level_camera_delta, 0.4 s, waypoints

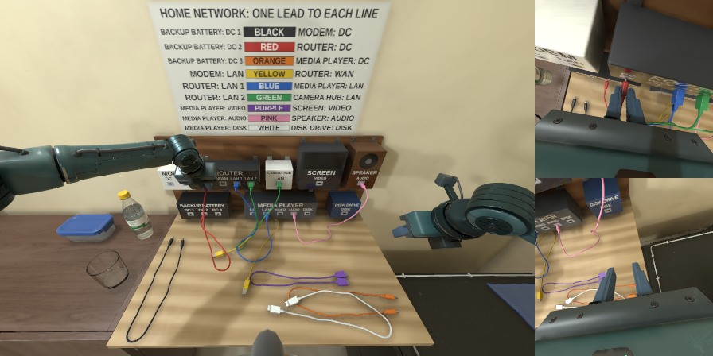R 343 373 307, 0 87 50, 100 0 0, 30. L -207 381 509, -1 88 48, 100 0 2, 10. Base. Head 0 34. Camera 590, 0 56 83, 100 0 0

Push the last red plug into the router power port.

R500500501500500500500 L500502513500500499490 B500500500
